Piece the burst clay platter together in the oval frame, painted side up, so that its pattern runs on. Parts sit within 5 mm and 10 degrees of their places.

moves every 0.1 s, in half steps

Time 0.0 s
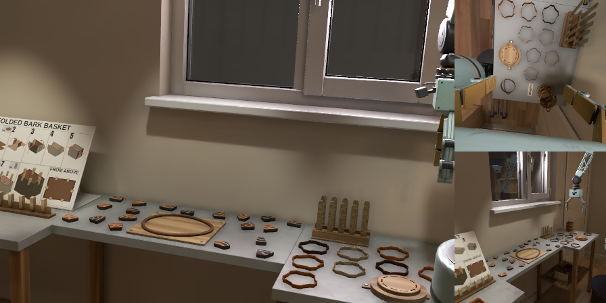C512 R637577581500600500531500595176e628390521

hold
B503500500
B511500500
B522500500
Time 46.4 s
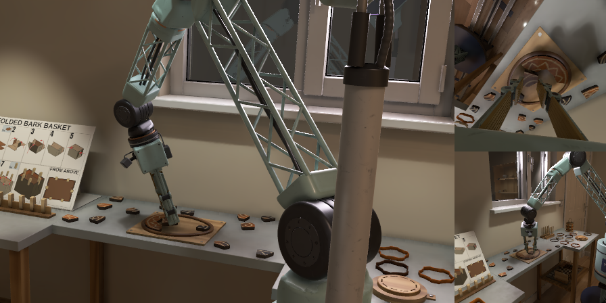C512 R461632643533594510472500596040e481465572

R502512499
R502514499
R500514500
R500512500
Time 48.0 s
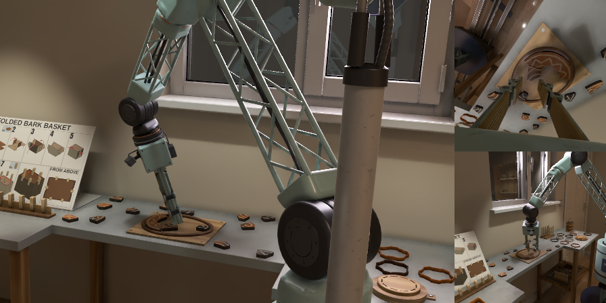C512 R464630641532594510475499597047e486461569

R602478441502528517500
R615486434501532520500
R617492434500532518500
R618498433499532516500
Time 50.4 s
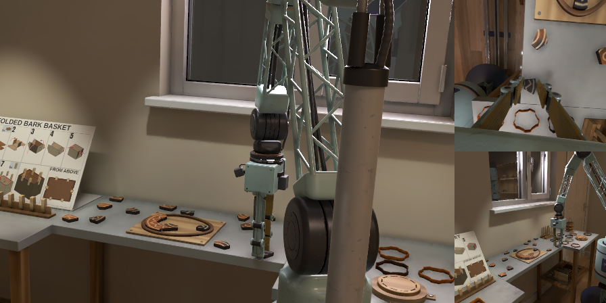C512 R528638603500600500537500593035e535443563

hold
R500498500
R500490500
R499480503
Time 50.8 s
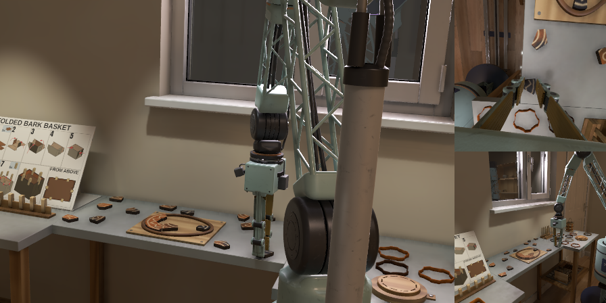C512 R528638603500600500537500593034e535443562

R487466515500506500500
R471458532500516500500
R447462560500530500500
R425474584500540500500
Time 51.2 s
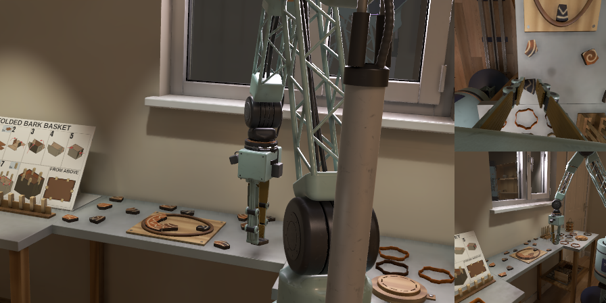C512 R522630610501600500547499588034e533440557

R413488599500548500500
R408494603501550502500
R406502604504552503500
R406506604504550504500
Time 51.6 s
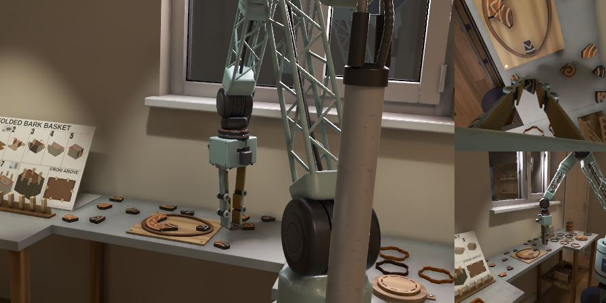C512 R504628630502600498575499566034e523447567

R408514603504550504500
R415518595504546504500
R433520573504536504500
R457518548506524504500
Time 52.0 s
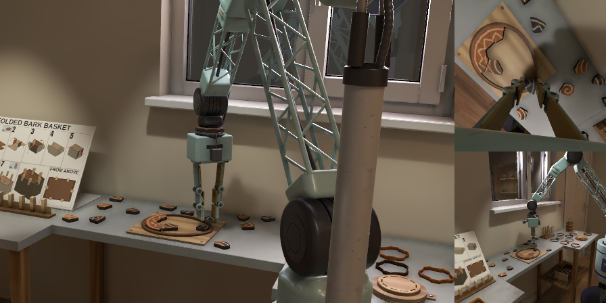C512 R489630648502600498591499542034e513457578

R478510524506512504500
hold
hold
hold
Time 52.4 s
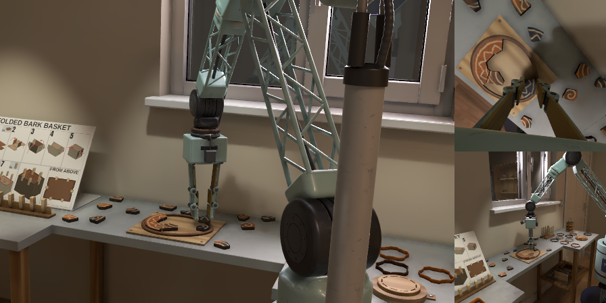C512 R485632652500600500594500535034e512458580

R498506501
R495510503500502500500
R495514503
R500512500
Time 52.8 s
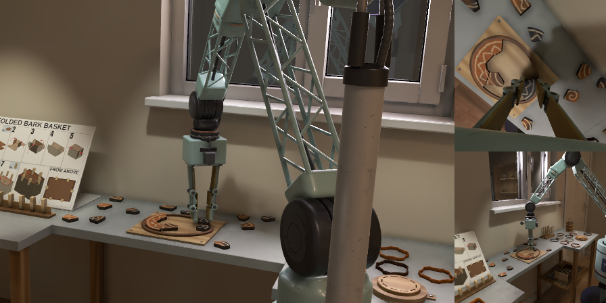C512 R484634653500600500594500534034e511459581

R504512498
R505510497500502500500
R504506498
R504502498500502500500
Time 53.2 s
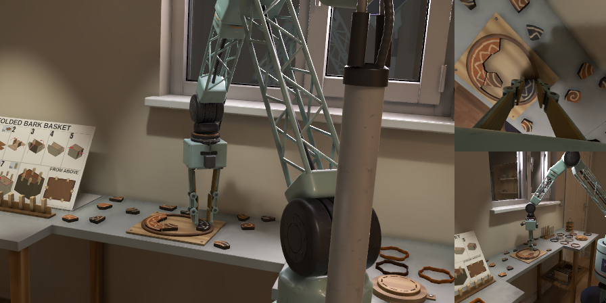C512 R485636652500600500594500533034e511460582

hold
R500502500500500500510
R500502500500500500506
hold
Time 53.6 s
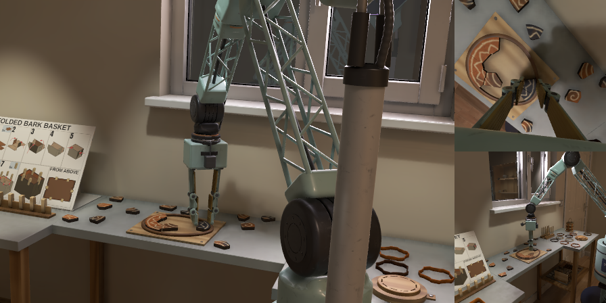C512 R485636652500600500595500533043e511460582

hold
R500498500
R500492500
R501482502500500500508
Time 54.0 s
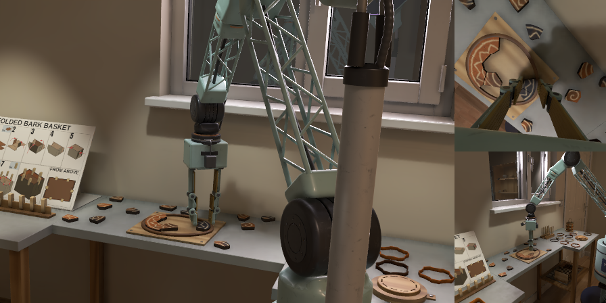C512 R485635652500600500595500533042e512460581

R512468510503502501500
R529460522507506501500
R553464541514510502500
R572478556520512504500
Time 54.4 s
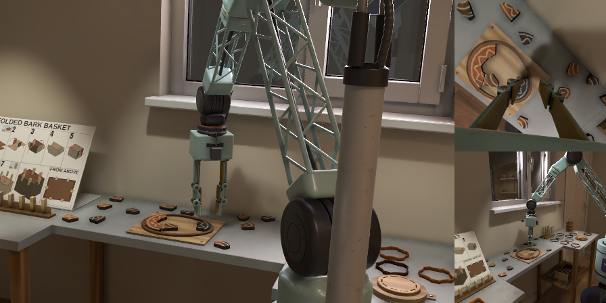C512 R491628657500600506596499529052e517456578

R586492565522516505500
R587502568525516505500
R587514568525516505500
R583522564524516504500
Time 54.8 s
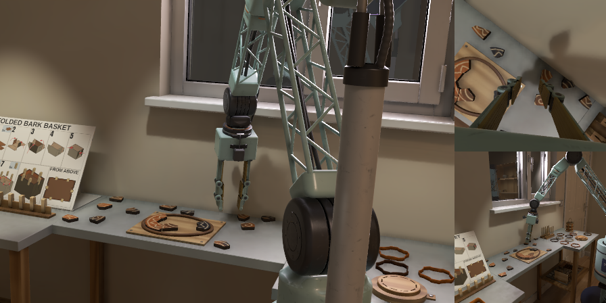C512 R509628670496598521598500518052e528454579

R565526550519512502500
R543522532513508500500
R521514516509504500500
hold
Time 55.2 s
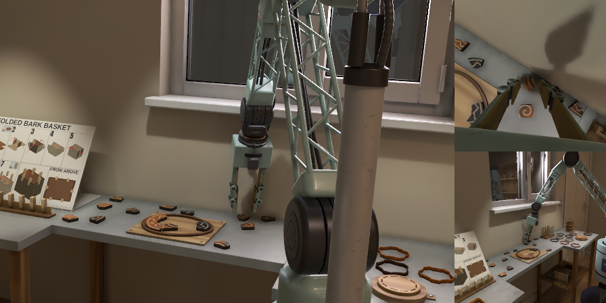C512 R518633678496595530599501512052e533457583

R500500500
hold
R500502500
R500512500
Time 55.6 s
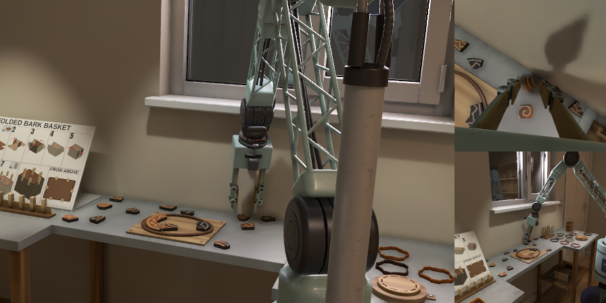C512 R519633678496595531599500512052e533457583

R498522501500502500500
R498528501
R500522500
R500514500
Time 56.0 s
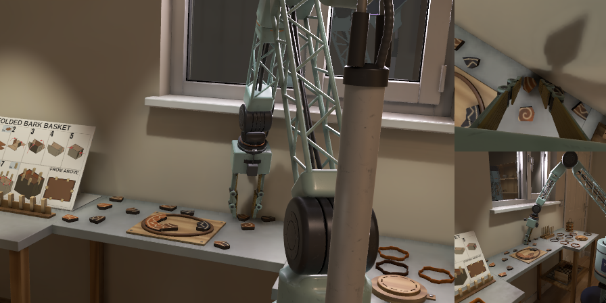C512 R518637678496595531599500511052e532459586

R500506500500500500483
R500502500
hold
hold
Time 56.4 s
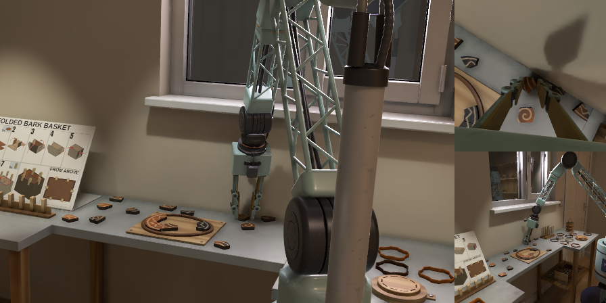C512 R518638678496595531599500511039e532460587

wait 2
R500498500
R500490500
R497480499500502500500
R486464494498512501500
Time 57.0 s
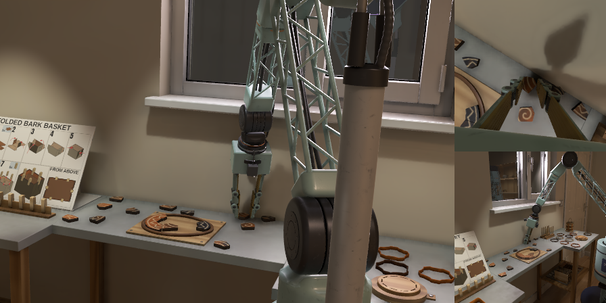C512 R518636678496595531599500511039e532459586

R471454490494524501500
R457460485492534502500
R451476486492540502500
R447488484492542502500
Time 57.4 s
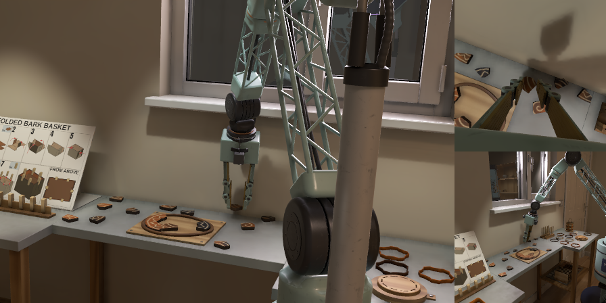C512 R511629675501596527599502489039e526455580

R446488482492546502500
R441488480492550502500
R436492478494554501500
R431494478494556501500
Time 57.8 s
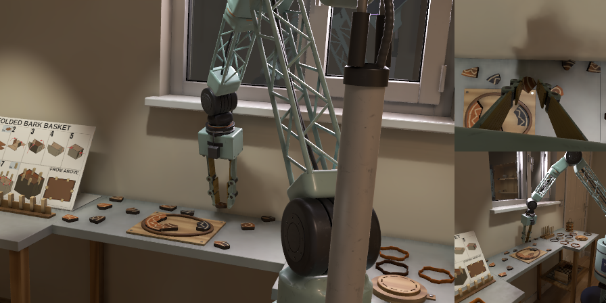C512 R500627672508597521591502459039e516457579

R429496477496558500500
R425500475497562499500
R421504475498564496500
R421508475500566496500
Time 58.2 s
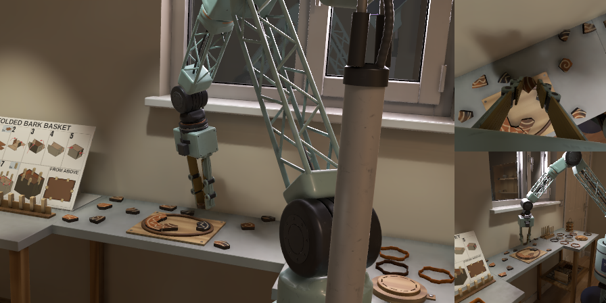C512 R483626666518598512561499421039e504461579

R418512474499568494500
R415518473503570492500
R415522473505572491500
R430524476505558491500
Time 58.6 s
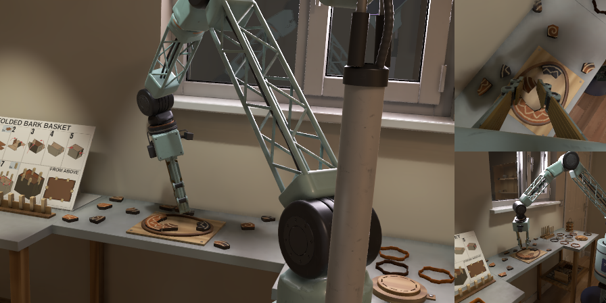C512 R466629660528596503515498401039e488470583

R449522483504542494500
R473514491503522496500
hold
hold
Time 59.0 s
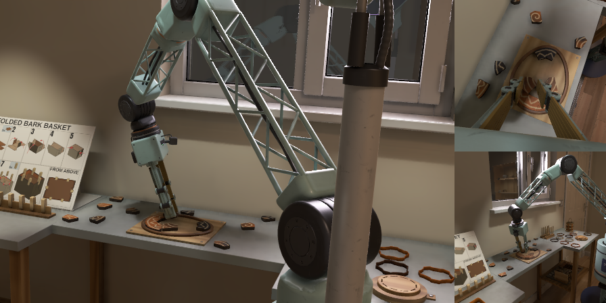C512 R459632658532595499495500400039e481476584

R502500499499500503500
hold
hold
R502504499
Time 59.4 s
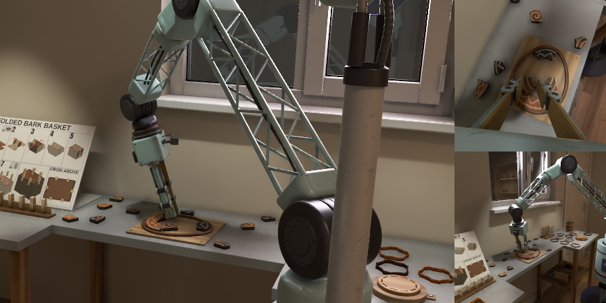C512 R459632658531595498495500400039e482475584

R504510498
R502514499
R500514500
R500512500
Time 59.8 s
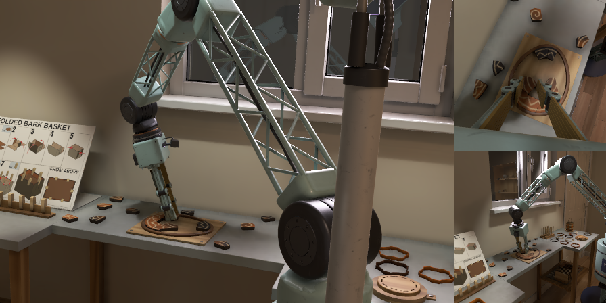C512 R459634658531595498495500400039e482476585

R500512500
R498508501
R498504501501500502510
R498500501501500502506
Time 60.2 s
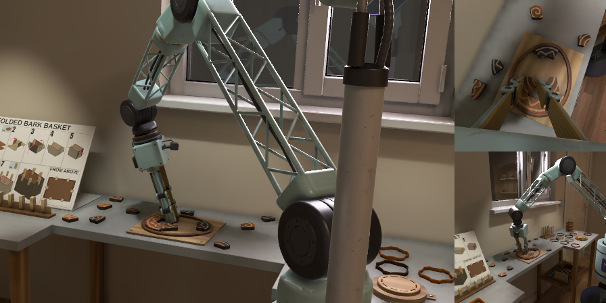C512 R459636658531595498495500400039e481477586

R500500500
hold
hold
R500494500
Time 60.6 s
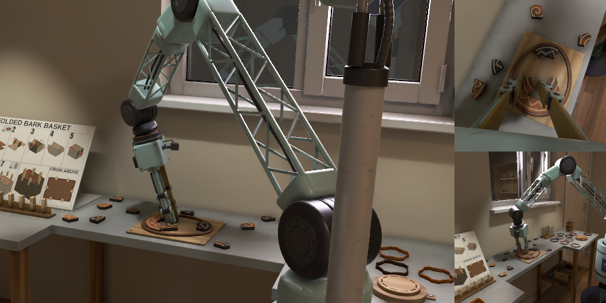C512 R459636658531595499495500400045e481477586

R500486500500502500507
R490470507501502502500
R476460519501504506500
R452464537502508513500
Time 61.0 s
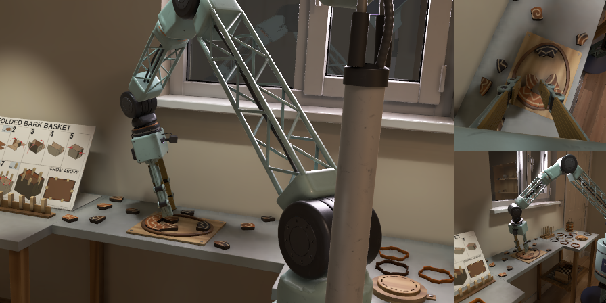C512 R457631660529596499494501400052e482475584

R431476554504514518500
R414492565504516522500
R410504567503516525500
R409516569504516527500
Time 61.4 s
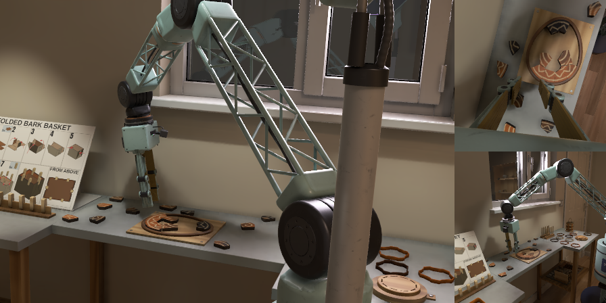C512 R439628673514599498481501402052e481481589

R413526568504516527500
R431528554504512522500
R452528537503508516500
R475516517505504511500
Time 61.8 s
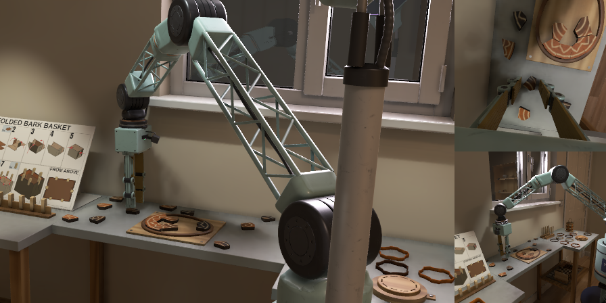C512 R426633683502600498473499404052e478491597

R490506507
hold
R500502500
hold
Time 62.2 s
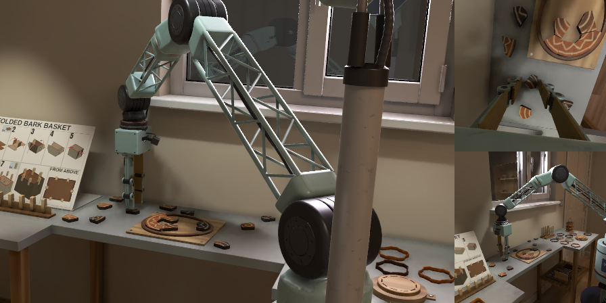C512 R426634684500600500473500404052e479490597

hold
R500510500
R499520498
R499524498
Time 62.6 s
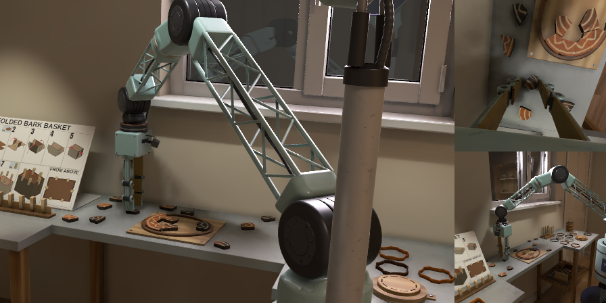C512 R425636683500600500473500404052e479491597

R499518498
R500510500
R500508500500502500483
hold
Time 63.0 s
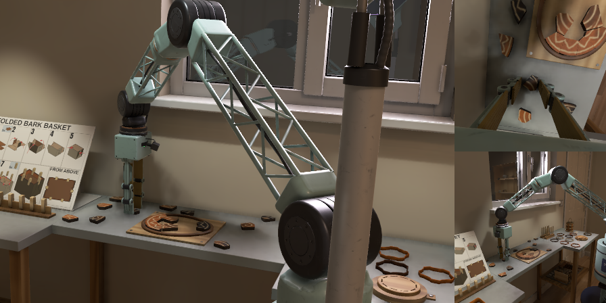C512 R425638683500600500473500404052e478492598

hold
hold
hold
hold
R500498500
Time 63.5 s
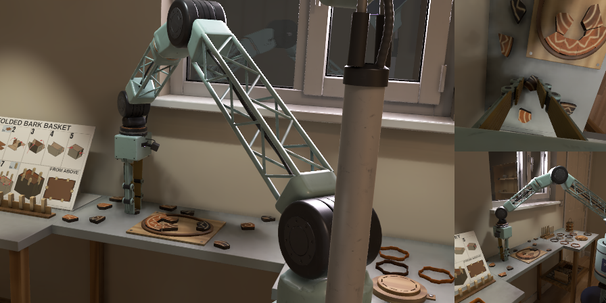C512 R425638683500600500472500404039e478492598

R500490500
R502478499
R514464488
R531456473498498501500
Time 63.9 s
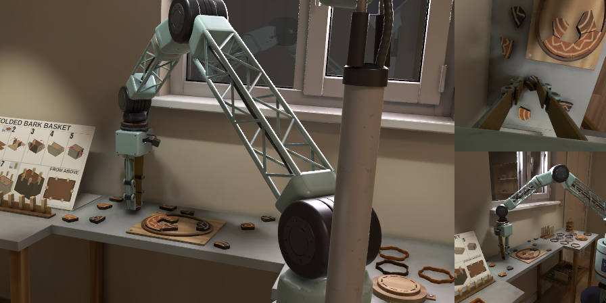C512 R427634682500600500473501404039e479489596

R560460450
R582474431
R595486417
R599490416
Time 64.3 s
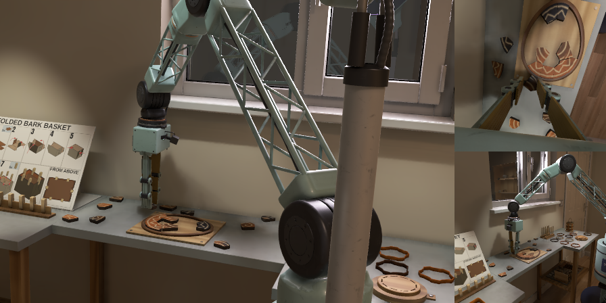C512 R444629668498600502473501404039e489473587

R601498415496498496500
R601504415
R597510416496498496500
R593514423
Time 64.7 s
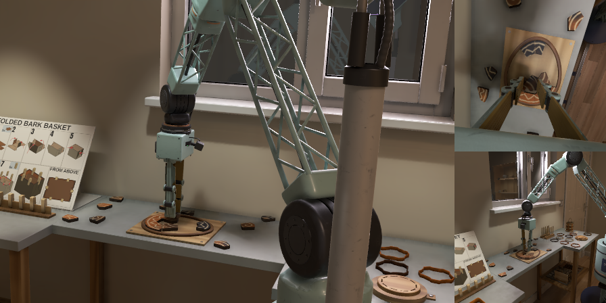C512 R462629652499600502474502403039e500460577

R571516440
R547516459
R522510480
R506504495
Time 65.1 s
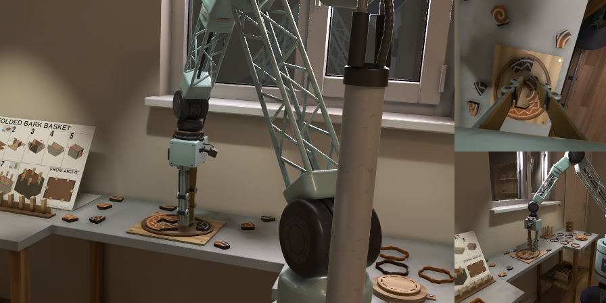C512 R473632643500600501474500403039e505457574

hold
hold
R503504501
R503508501
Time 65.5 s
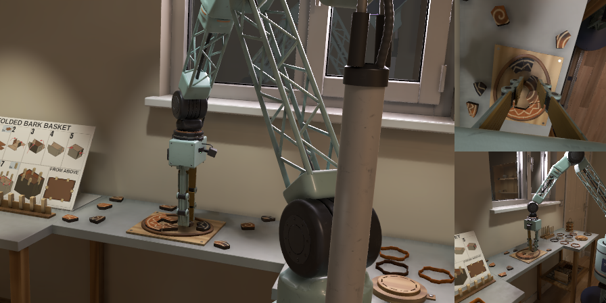C512 R473633643500600500475500403039e505457575

R503514501
R500514500
R499514498
R497512499
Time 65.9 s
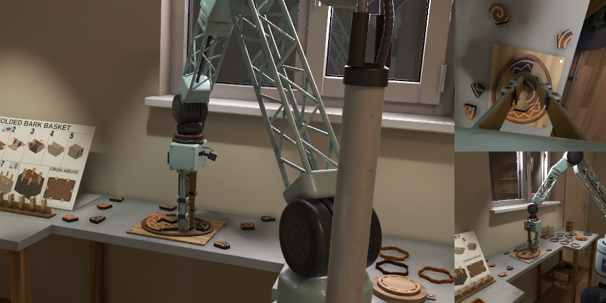C512 R473635643500600500475500403039e504458577

R497508499
R498504501500498500510
R500500500500498500507
hold
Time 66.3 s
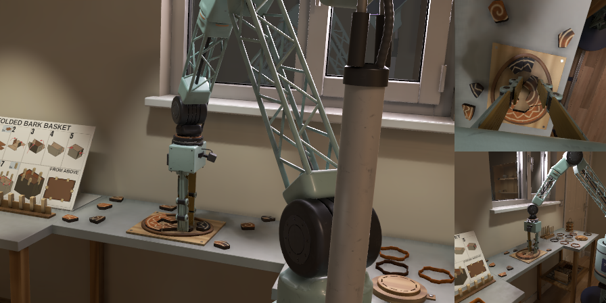C512 R473636643500600500475500403044e504459577

R500500500
hold
R500492500
R501482497500502500500
R515470486501506502500
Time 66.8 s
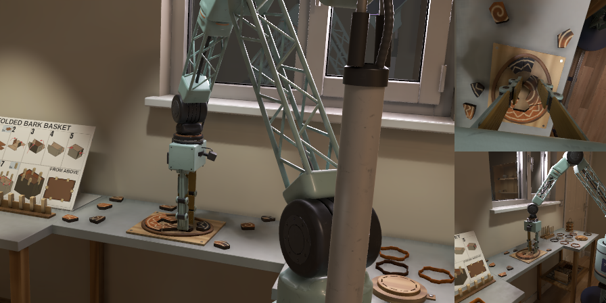C512 R473635643500600500475500403046e504458576

R534466470500514500500
R564472444500524500500
R584486423500534500500
R601504410500538500500
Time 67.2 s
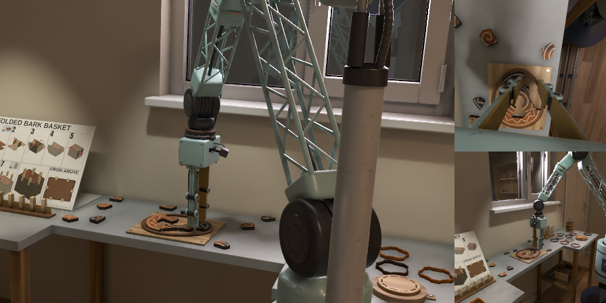C512 R484630632500600501460501408046e512450568

R599514411497538499500
R575522432496530497500
R549520456496520497500
R522512478
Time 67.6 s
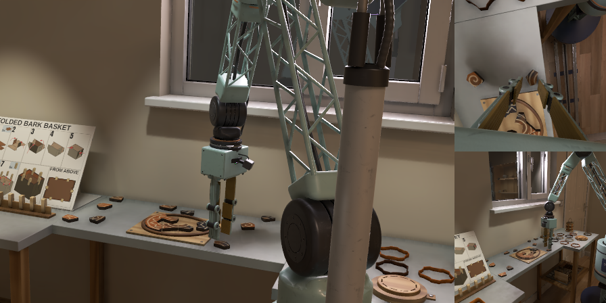C512 R500633618499600502441500419046e520445563

hold
R500500500
hold
hold
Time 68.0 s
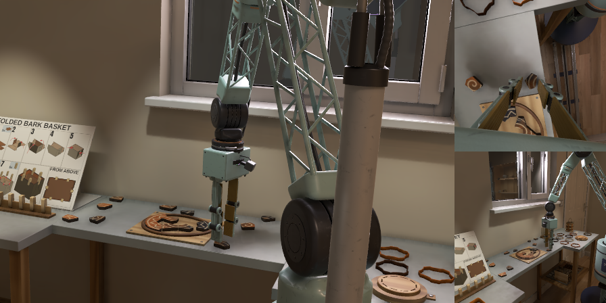C512 R501634617500600500441500420046e520445563

hold
R499510498
R499520498
R500524500
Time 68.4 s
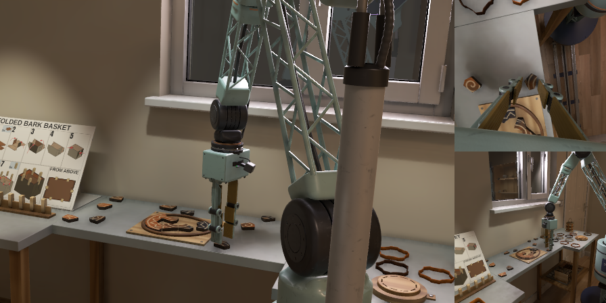C512 R501635617500600500441500420046e520447565

R500518500
R500510500
R500506500500500500484
hold
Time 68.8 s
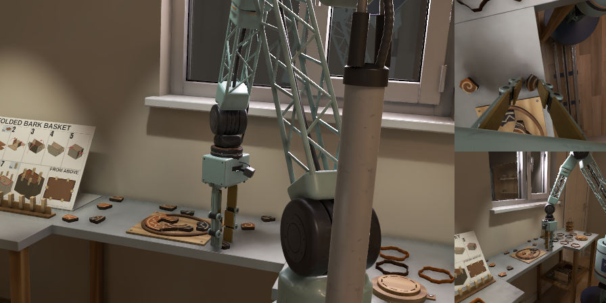C512 R501638617500600500441500420045e519448567

hold
hold
R500498500
R500490500
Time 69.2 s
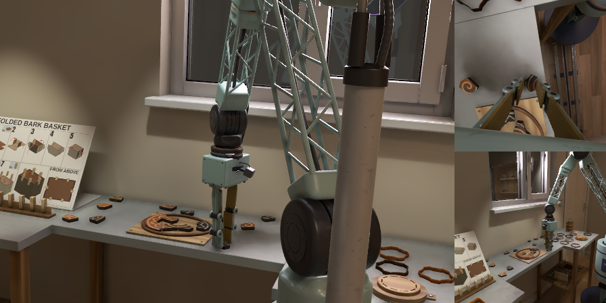C512 R501638617500600500441500420034e519448567

R498478501
R489464514
R477458534500502500500
R453464563
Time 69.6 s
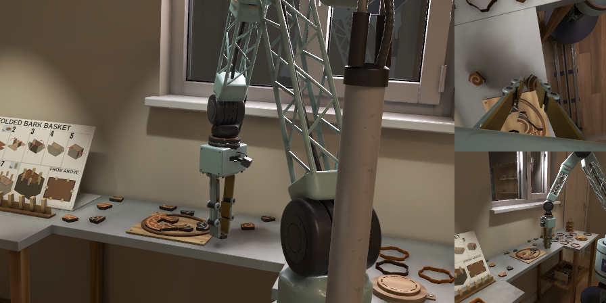C512 R498631621500600500440500420034e520446563

R434478588
R423492605500502500500
R420500609
R419508607504502503500
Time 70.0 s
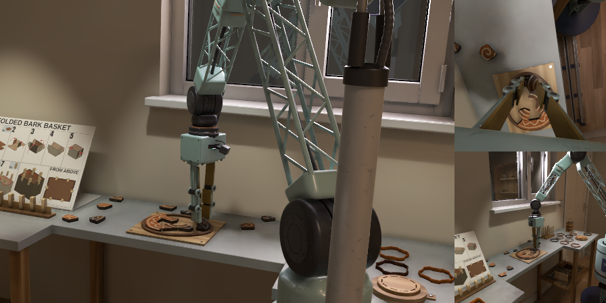C512 R482628642501600498439499421034e512453572

R425516602
R441520580
R461516553
R481510525506502504500
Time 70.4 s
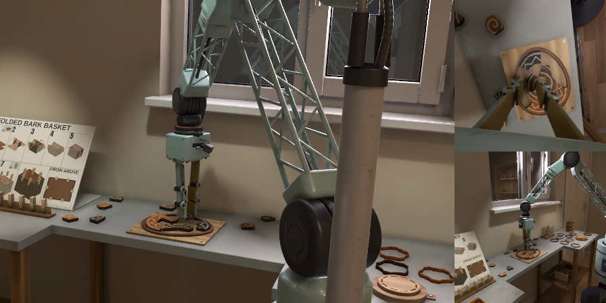C512 R472632657501600499439499421034e505462582

R495506509
hold
hold
R500504500500498500500
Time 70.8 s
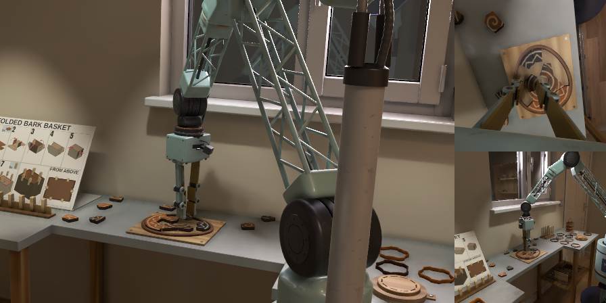C512 R472632657500600500438500421034e505462582

R500508500
R500512500500498500500
R500514500500498500500
R500514500
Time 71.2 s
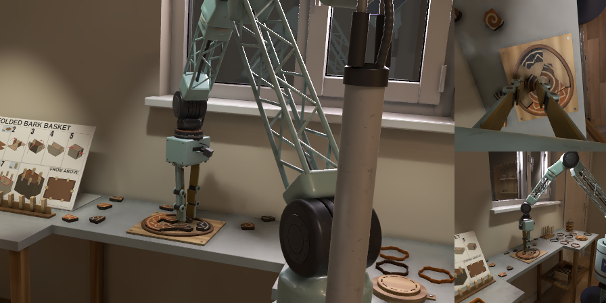C512 R472635657500600500439500420034e504463583

R498512501
R498508501
R498504501500500500510
R500502500500500500506
